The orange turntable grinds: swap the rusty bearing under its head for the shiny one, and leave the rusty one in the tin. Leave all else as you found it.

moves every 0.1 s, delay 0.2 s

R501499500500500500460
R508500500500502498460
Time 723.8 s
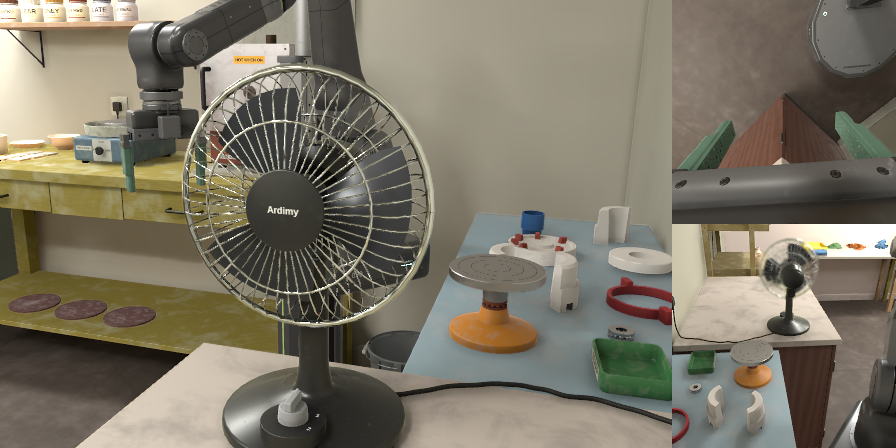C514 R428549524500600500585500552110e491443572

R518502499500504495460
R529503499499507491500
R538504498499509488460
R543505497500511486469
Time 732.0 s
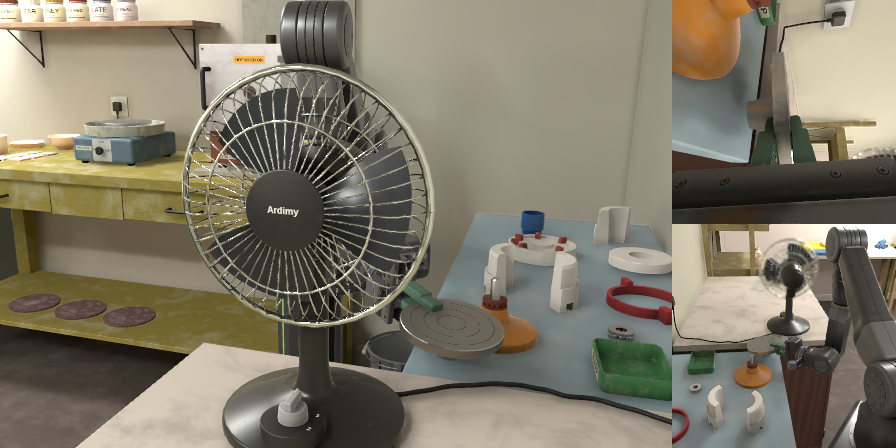C514 R538586472550513414507401488013e494486509

R500496502497500498500
hold
R500497502498500499500
hold
hold
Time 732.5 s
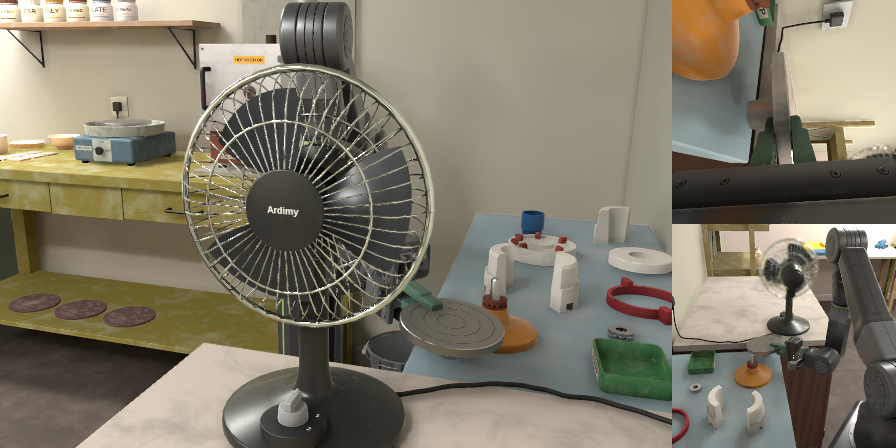C514 R538586472550512414506401489013e493487509

R500499501
R500502500
R500504500
R501505501500500500540
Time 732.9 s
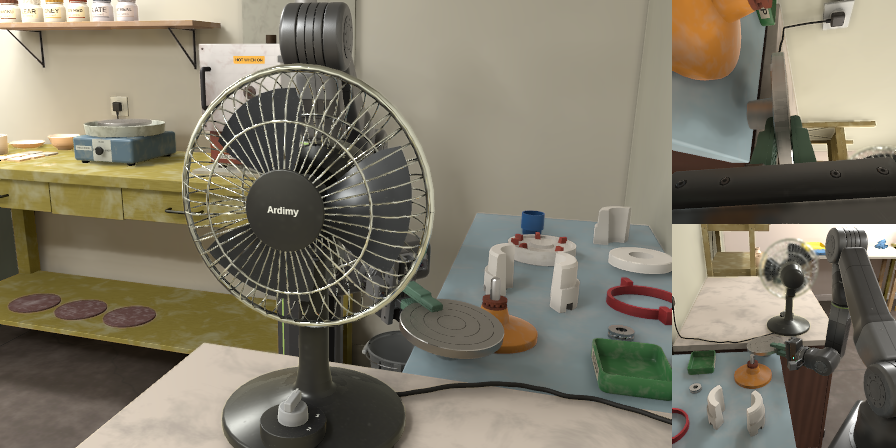C514 R538586472550513414506401489013e493487509

R501502501499500500540
R501498501498500499540
R500498501498500499540
R500498501499500500540
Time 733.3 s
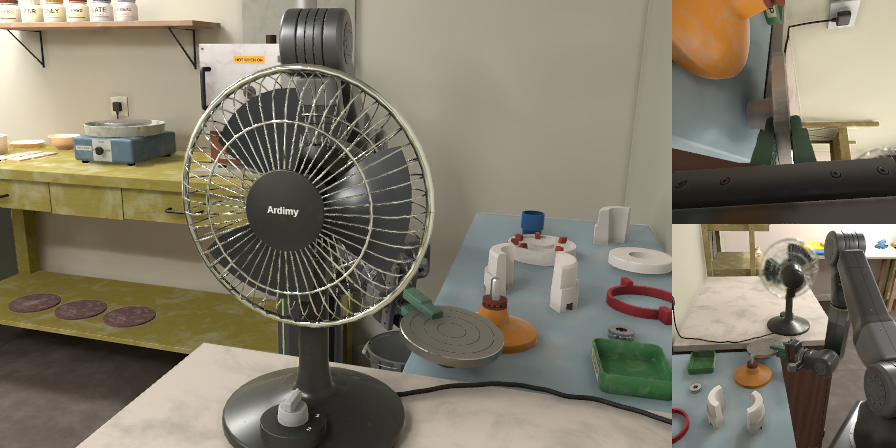C514 R538589472549514414507401488013e493489507

R500500501499500500523
hold
hold
hold
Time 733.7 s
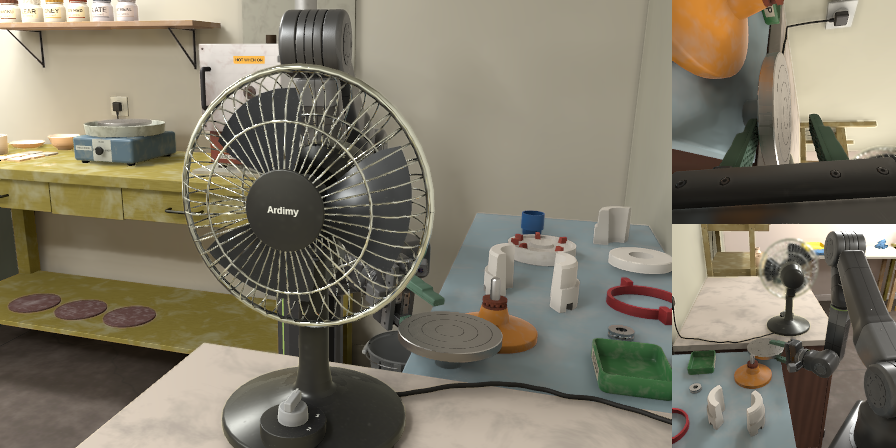C514 R538589472550513414506401489053e493490507

R501499502
hold
hold
hold
hold
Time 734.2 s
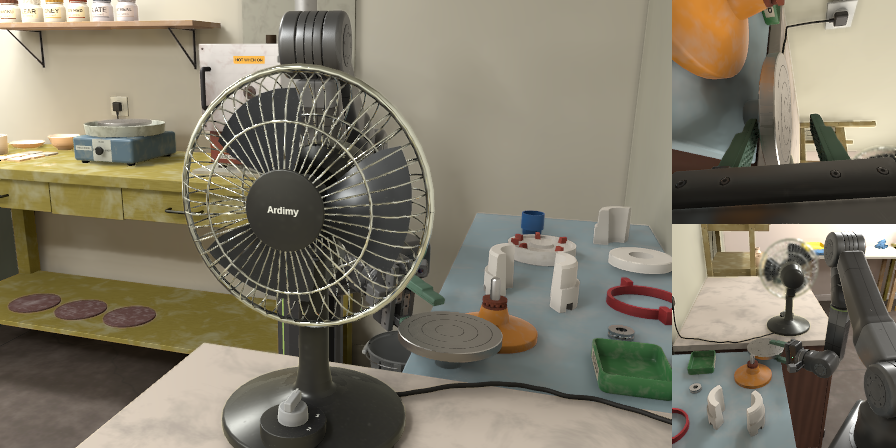C514 R538589472550512414506401489055e493490507

hold
R495497510
R490496519
R486496524
R486494526
R486485525501500499500
R489477522503500498507
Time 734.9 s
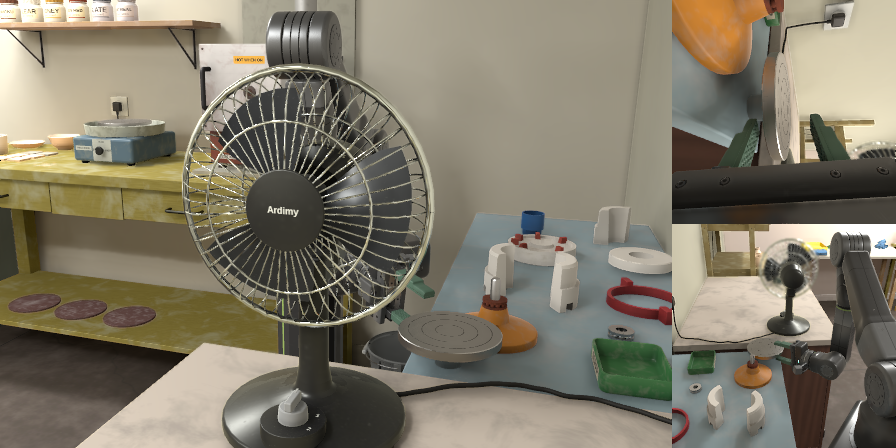C514 R534588478550512414506401489055e487491508

R495482514508500496500
R502491506513500493500
R508496502515500491500
R510497502516501491500
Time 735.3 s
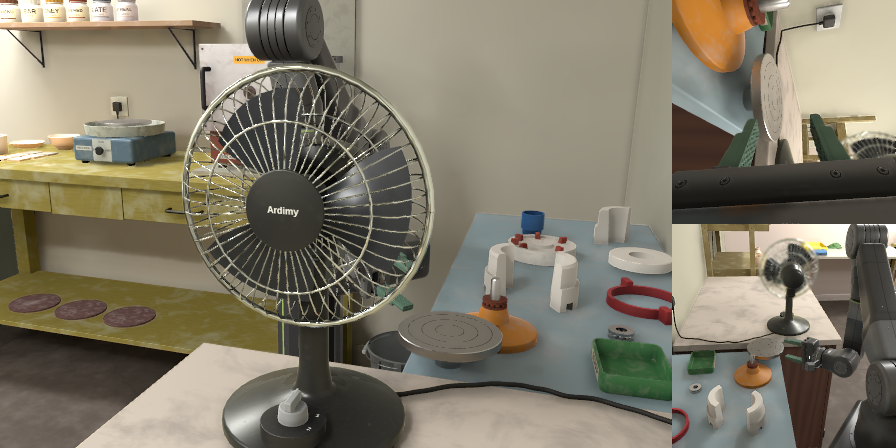C514 R530581487550516415503401483055e481482516

R512497502517501491500
R514497502517500491500
R514497502516501491500
R514497503516501491500
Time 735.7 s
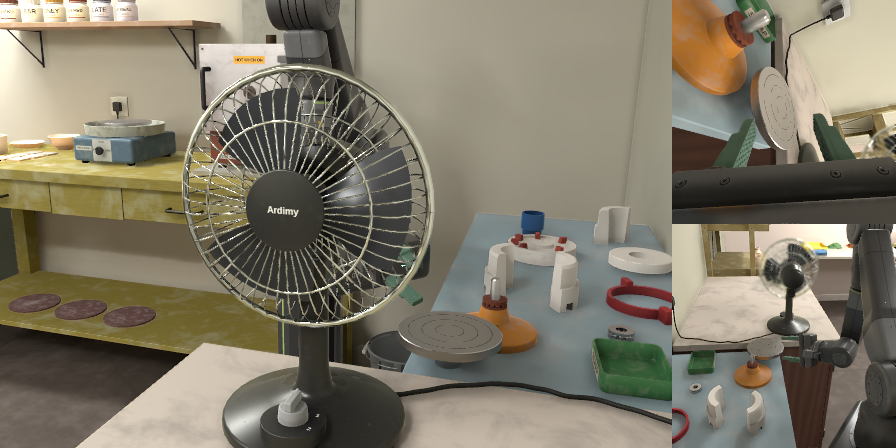C514 R533580488552527419491407463062e489470524

R514496503516501491500
R515496503516501491500
R515497503517502491500
R516497504517502491500
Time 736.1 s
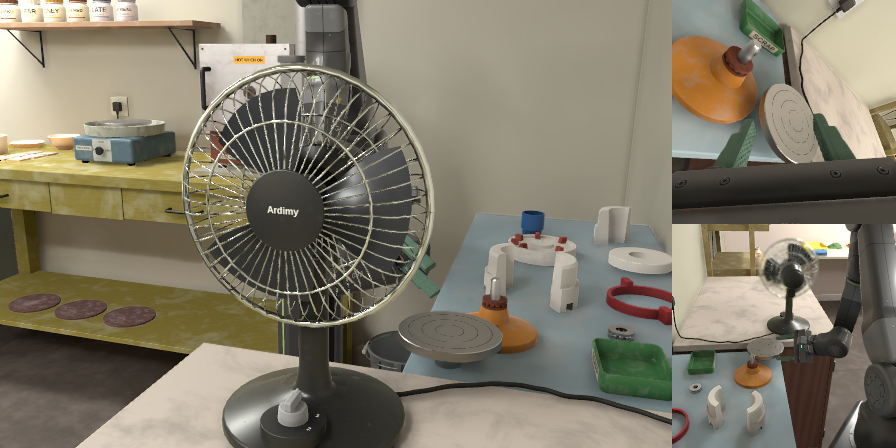C514 R539578488556540427477423440062e498461532

R516496504517502491500
R516495504517502491500
R516495503516502491500
R516496504516502492500
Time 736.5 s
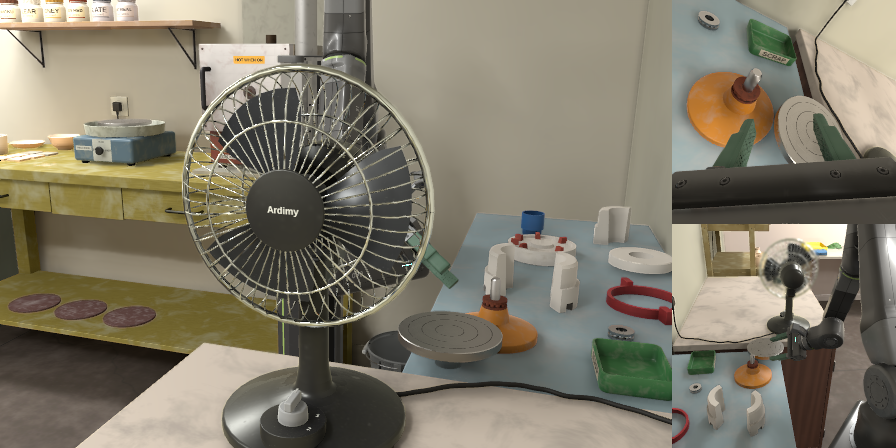C514 R546577490560549437466445424062e505455539

R517496504517502492500
R517496504517503492500
R516495504517503492500
R515495504516503492500
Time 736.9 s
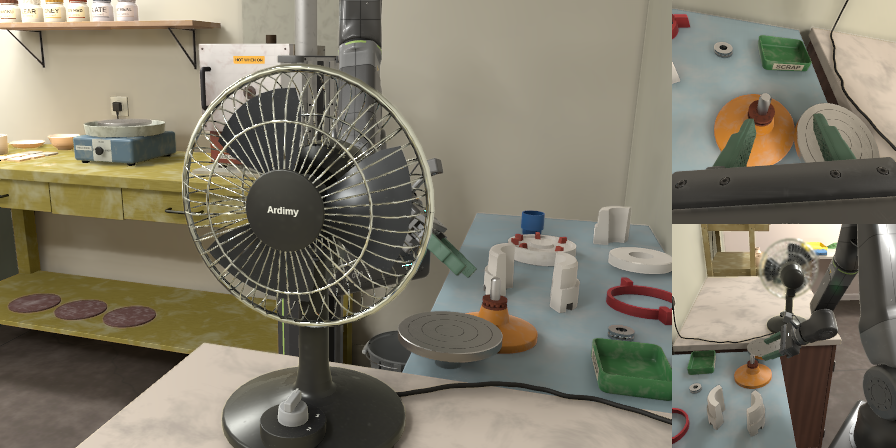C514 R553575491565556448458469415062e512451545

R513496503513502493500
R510497502510502495500
R505498502506501498500
hold
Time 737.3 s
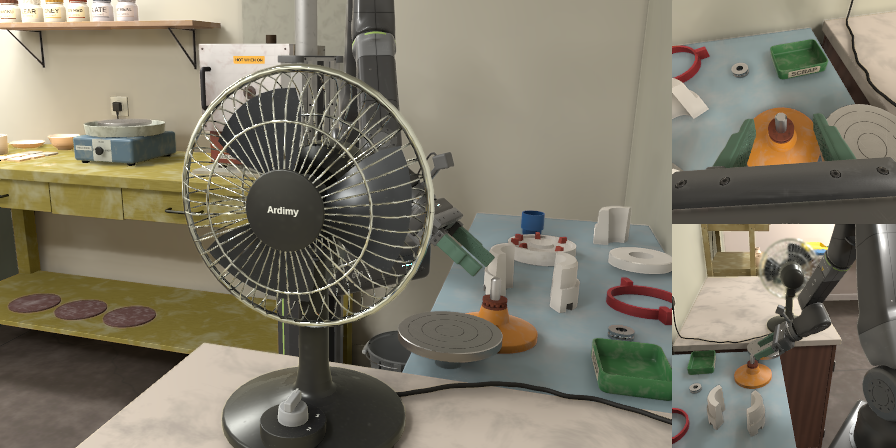C514 R559574492570558459452494412062e516450547

R500499501
hold
hold
hold
hold
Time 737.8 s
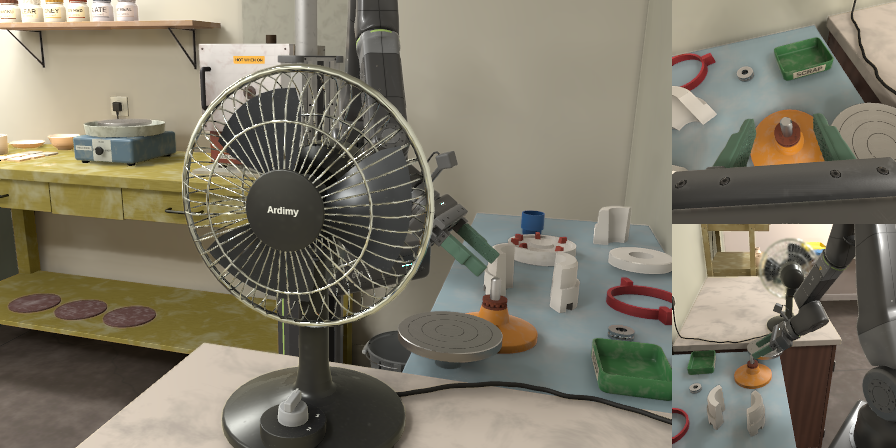C514 R561573492570559461452500412062e517450548

R500500501
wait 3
R505509498500500500486
R509518494
R511523493
R509522495
R506519498
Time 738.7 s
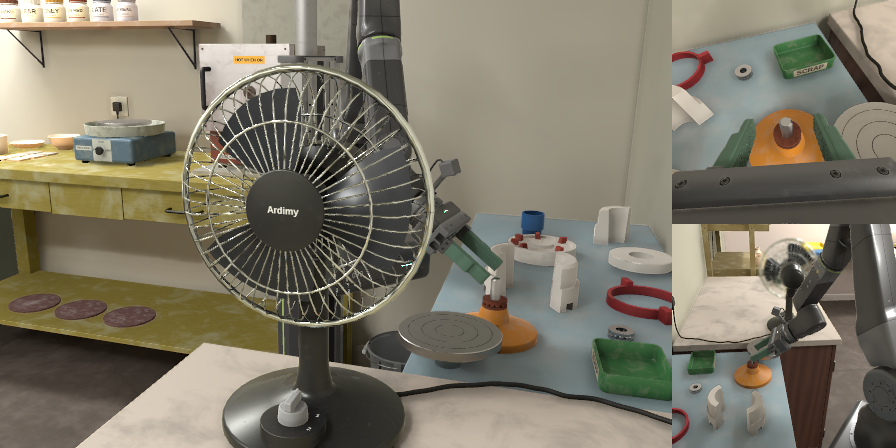C514 R562576491571559461452500412062e518452543

R502515500
R500508501
hold
hold
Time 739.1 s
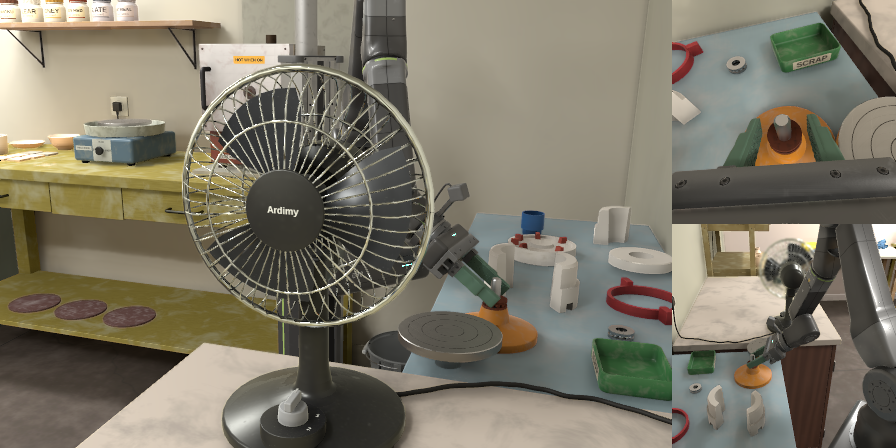C514 R565586489570559461452500412048e519459533

R500500501500500500460
R500500501500500500460
R500499501500500500460
hold
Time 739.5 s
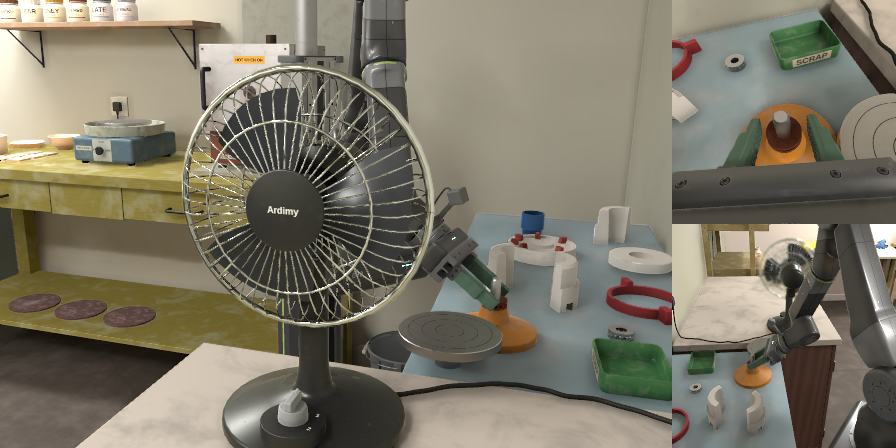C514 R565587489571559461452500412048e519460532

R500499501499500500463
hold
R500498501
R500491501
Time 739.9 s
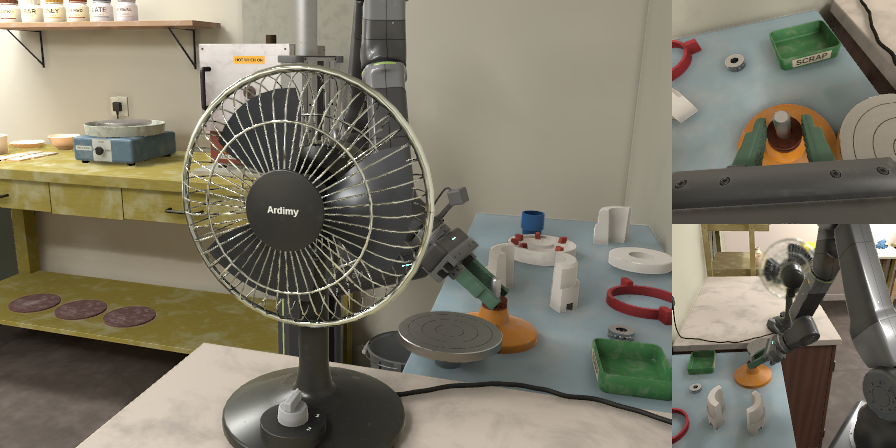C514 R565587489570559461452500412037e519460532

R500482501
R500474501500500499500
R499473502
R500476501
